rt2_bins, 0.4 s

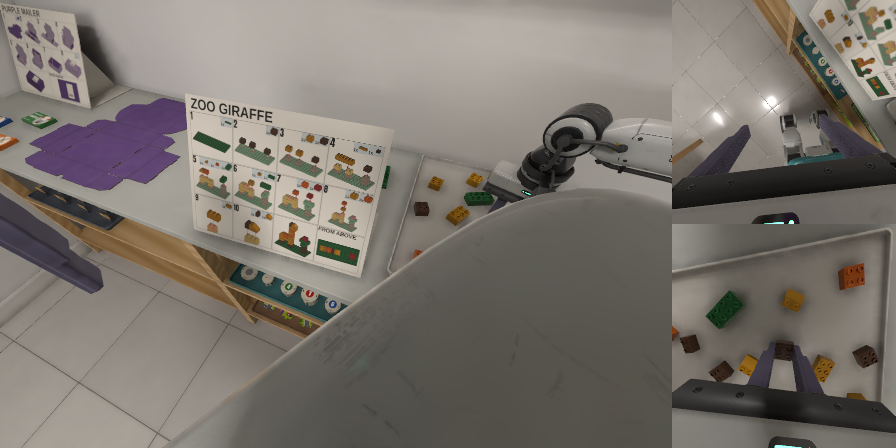R 185 -520 39, 0 0 -100, 98 22 0, 30. L 346 139 295, 0 0 -100, 0 -100 0, 128. Base. Head -37 52. Camera 130 -45 499, 49 -37 -78, -60 -80 0

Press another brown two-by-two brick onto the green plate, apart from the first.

0 191 127 149 128 128 85 214 128 128 128 128 128 128 0 128 128 128 128 128
